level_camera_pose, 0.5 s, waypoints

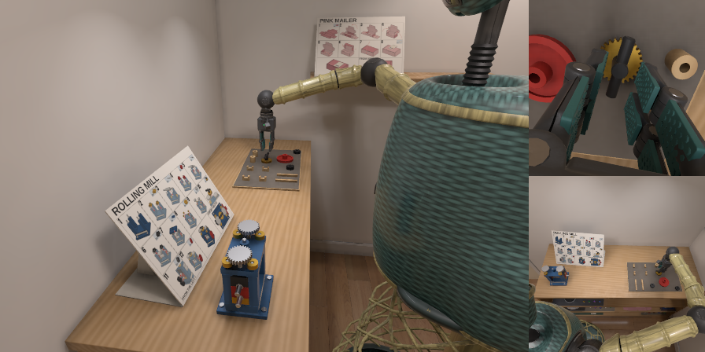R 7 533 1433, 0 100 0, -97 0 25, 28. Base. Camera 624, -1 44 90, 100 1 0
R502633608500600500403500525028 B500500500

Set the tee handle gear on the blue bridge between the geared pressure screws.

R501633608500600500403500525028 B500500501
